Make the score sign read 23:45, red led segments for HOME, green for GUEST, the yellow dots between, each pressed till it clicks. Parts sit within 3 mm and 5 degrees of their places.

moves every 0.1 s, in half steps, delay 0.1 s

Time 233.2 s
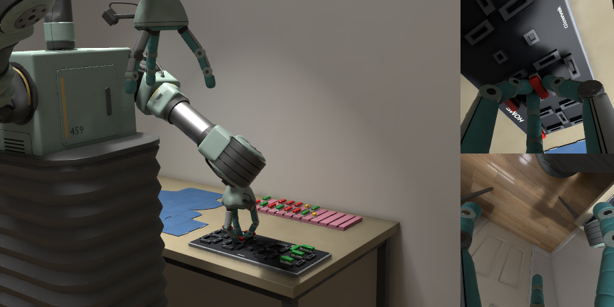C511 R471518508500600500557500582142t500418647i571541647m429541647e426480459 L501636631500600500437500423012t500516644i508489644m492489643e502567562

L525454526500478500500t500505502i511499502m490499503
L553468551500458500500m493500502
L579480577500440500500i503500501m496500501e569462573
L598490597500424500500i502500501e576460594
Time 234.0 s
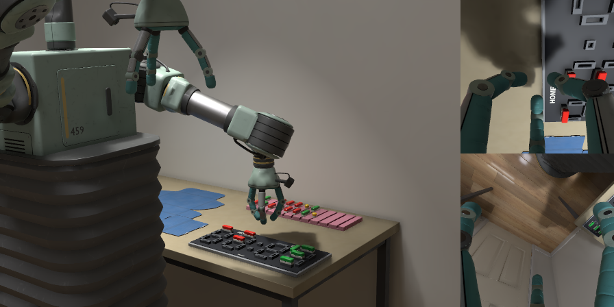C511 R472518508500600500557500582142t500418647i571541647m429541647e426480459 L522628650500600499486499401030t500523646i520488646m480488647e521555582

L611496607501412499500
L611496607501410499500
L610498605501412499500t500501500
L604504600501416499500
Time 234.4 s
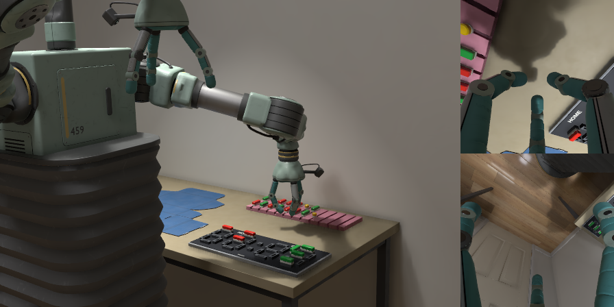C511 R472518508500600500557500582142t500418647i571541647m429541647e426480459 L540628668500600499536500407031t500523646i520488646m479488647e529548602

L593510588501426499500
L569512564501444499500
L542512540501464499500
L520506517
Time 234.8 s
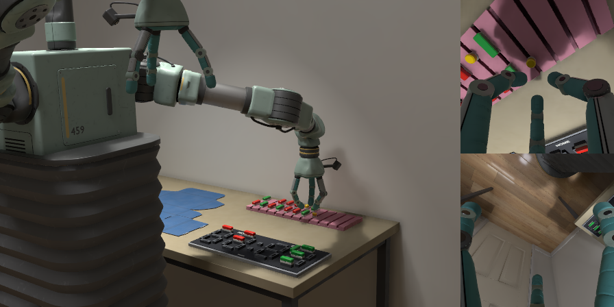C511 R472518508500600500557500582142t500418647i571541647m429541647e426480459 L556630683499600500572500430031t500524646i520488646m479488647e530546623

hold
hold
hold
hold
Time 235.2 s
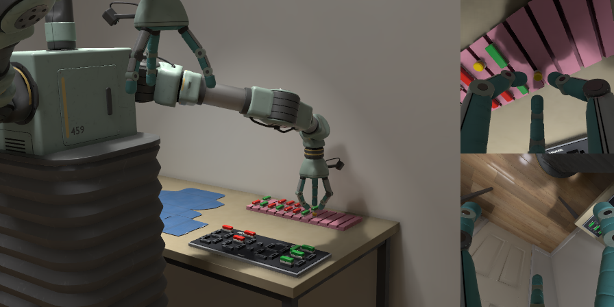C511 R472518508500600500557500582142t500418647i571541647m429541647e425480459 L559631685500600500577500436031t500524646i520488646m479488647e529547627

hold
L499516499
L499532499
L497538497500498500500
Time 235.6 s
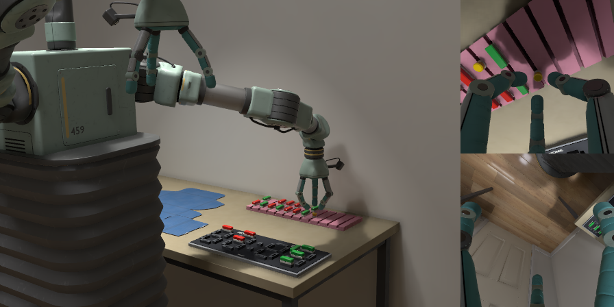C511 R472518508500600500557500582142t500418647i571541647m429541647e426480459 L559631685500600500577500436031t500524646i520488646m479488647e529547627

L496530499
L496516499
L497506500
hold
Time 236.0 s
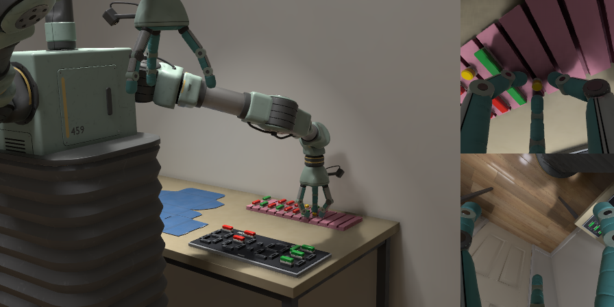C511 R472518508500600500557500582142t500418647i571541647m429541647e426480459 L559637685500600500577500436031t500524646i520488646m479488647e527551628

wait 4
L496494499
hold
hold
L497496497
